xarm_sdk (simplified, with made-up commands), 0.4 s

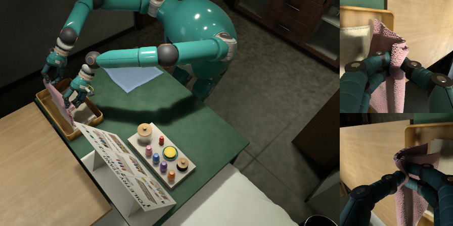R 770 -226 159, 68 -1 -73, -73 2 -68, 0, tips 0 4 142, 12 20 146, -12 18 145. L 765 -43 148, 69 -1 -73, 73 -2 69, 0, tips 0 11 146, 12 -5 147, -12 -5 148. Base. Camera 942 719 1057, -43 -40 -81, -73 68 5
right.set_servo_cartesian([769.5, -225.7, 158.9, -137.1, 0.2, -91.1])
right.set_gripper_position(0)
right.move_thumb(0.0, 4.4, 142.2)
right.move_index(11.5, 20.1, 145.5)
right.move_middle(-11.5, 18.0, 145.2)
left.set_servo_cartesian([764.8, -42.9, 147.8, 136.6, -0.3, 88.8])
left.set_gripper_position(0)
left.move_thumb(0.0, 10.7, 146.2)
left.move_index(11.5, -5.1, 146.6)
left.move_middle(-11.5, -4.9, 147.7)
base.move(0.0, 0.0, 0.0)

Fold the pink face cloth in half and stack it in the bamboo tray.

right.set_servo_cartesian([744.0, -223.9, 193.9, -143.0, -0.1, -90.8])
right.move_thumb(0.0, 18.2, 133.3)
right.move_index(11.5, 6.7, 141.0)
right.move_middle(-11.5, 6.4, 141.3)
left.set_servo_cartesian([744.2, -41.7, 190.1, 142.7, -0.1, 88.8])
left.move_thumb(0.0, -13.9, 132.9)
left.move_index(11.5, 11.7, 137.9)
left.move_middle(-11.5, 15.6, 137.3)
